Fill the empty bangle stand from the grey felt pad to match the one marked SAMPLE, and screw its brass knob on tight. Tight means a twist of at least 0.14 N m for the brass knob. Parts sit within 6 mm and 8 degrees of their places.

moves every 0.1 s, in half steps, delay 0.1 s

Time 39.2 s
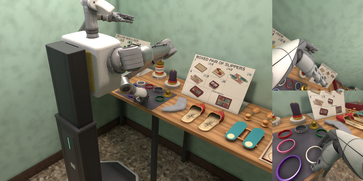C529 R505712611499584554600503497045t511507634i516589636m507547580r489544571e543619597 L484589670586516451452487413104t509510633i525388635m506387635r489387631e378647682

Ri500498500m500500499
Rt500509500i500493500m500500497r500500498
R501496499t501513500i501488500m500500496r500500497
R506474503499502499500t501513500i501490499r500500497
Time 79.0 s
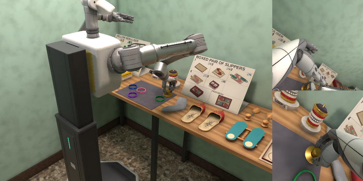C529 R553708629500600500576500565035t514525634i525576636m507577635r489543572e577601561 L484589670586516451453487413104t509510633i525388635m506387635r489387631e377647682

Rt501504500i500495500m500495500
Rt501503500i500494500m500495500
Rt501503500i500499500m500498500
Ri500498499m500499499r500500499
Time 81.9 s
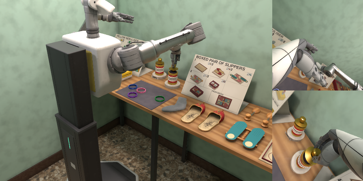C529 R567674667500600500530500595025t515529634i525571636m506571636r488547560e573587564 L484589670586516451453487413104t509510633i525388635m506387635r489387631e377647682

Rt500511497
Rt500511497
R500498497t500511497
R500500497t500511497
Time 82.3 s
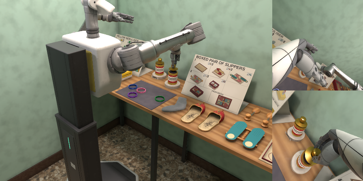C529 R566674667500600500530500595025t515529634i525571636m506571636r488547560e573587564 L484589670586516451452487413104t509510633i525388635m506387635r489387631e377647682

R501502499t500511497
R500506497t499511497i499494498
R500508497t499511497
R499510496t499511497
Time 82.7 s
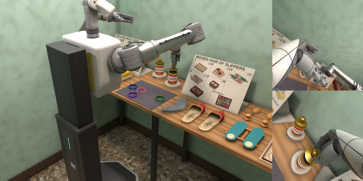C529 R567675667500600500530500595025t515529634i525571636m506571636r488547560e573588565 L484589670586516451453487413104t509510633i525388635m506387635r489387631e377647682

R500508497t499511497
R500506497t499511497
R500504497t499511497
R499502496t499511497
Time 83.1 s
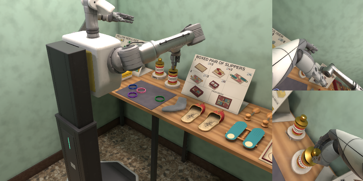C529 R567677667500600500530500595025t515529634i525570636m506571635r488547560e573589565 L484589670586516451453487413104t509510633i525388635m506387635r489387631e377647682

R500502497t499512498i500495499m501497499
R500504497t499512498
R500506497t499511498
R500498497t499511498
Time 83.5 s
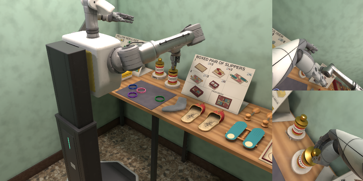C529 R567677667500600500530500595025t515528634i526570635m507570635r488547560e573589565 L484589670586516451452487413104t509510633i525388635m506387635r489387631e377647682

Rt499511497
Rt499512497
Rt499511497
Rt499512497
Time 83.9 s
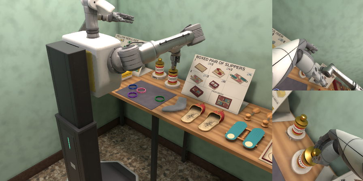C529 R567677667500600500530500595025t515529634i526570636m507570635r488547560e573589565 L484589670586516451452487413104t509510633i525388635m506387635r489387631e377647682

Rt499512497
R500498497500508500500t500514496i499494498m499495498
R497500497500536500500t500516496
R499500499500568500500t500516496i498493498m500494498e465474547
R499498499500590500500t500516496
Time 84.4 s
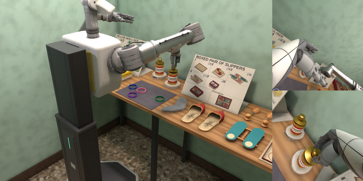C529 R567677667499600500540500592025t515529634i526570635m507570635r488547560e572587567 L484589670586516451453487413104t509510633i525388635m506387635r489387631e377647682

R500498500499604499500t500515496
R500498500499614499500t500515496
R499496499500618497500t500516496
R499498499500618497500t500516496
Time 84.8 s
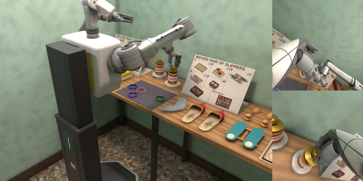C529 R567677667499600500590501544025t515529634i525570635m507570635r488547560e561584580 L484589670586516451453487413104t509510633i525388635m506387635r489387631e377647682

R500498500499618499500t500516496
R499496499499610499500t500516495i499494498
R499496499499596499500t500516495
R499498499499584499500t500516496
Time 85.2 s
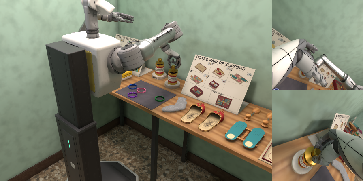C529 R567677667500600501594501465025t515529634i525569635m507570635r488547560e547594595 L484589670586516451453487413104t509510633i525388635m506387635r489387631e377647682

R499496499500566500500t500515496
R499498496500536500500t499515496i499493498
R497498494t499514496m499492497
Rt499514496
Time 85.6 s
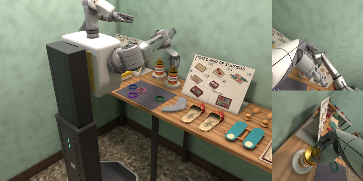C529 R567677668500600500568500427025t515530634i526571635m507572636r488547560e534607604 L484589670586516451453487413104t509510633i525388635m506387635r489387631e377647682

Rt499514496
Rt499508498i499496499m500496498
Rt500501500i500499500m501500500
R499498496t500499500i500501500m501501500
hold
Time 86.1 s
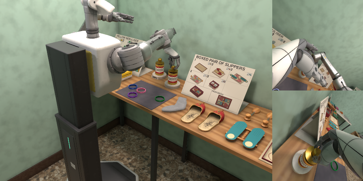C529 R567677668500600500568500427026t515530634i526571636m507572635r488547560e534607604 L484589670586516451452487413104t509510633i525388635m506387635r489387631e377647682

Rt500499500i500501500m500501500
Rt500499500
Rt499496500i500504500m500504500
Rt499495500i500505500m500505499r500498505
Rr501497507
Rm500501500r501497507
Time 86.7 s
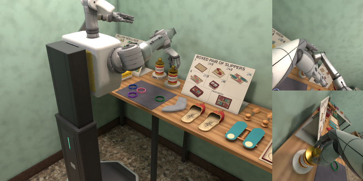C529 R567678668500600500568500427034t515526634i526576636m507577636r488546561e533607604 L484589670586516451453487413104t509510633i525388635m506387635r489387631e377647682

R500496494500486500500m500499500r500499506
R500496494500458500500r500500504
R502496493500432500500r500500503
R500498492501416501500
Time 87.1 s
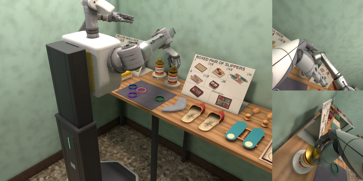C529 R567677668500600499577499436038t514524634i526578636m507578635r489544570e538602601 L484589670586516451452487413104t509510633i525388635m506387635r489387631e377647682

R499496493501408501500
R497496494501404501500
R497496497500402500500
R500498497500404500500
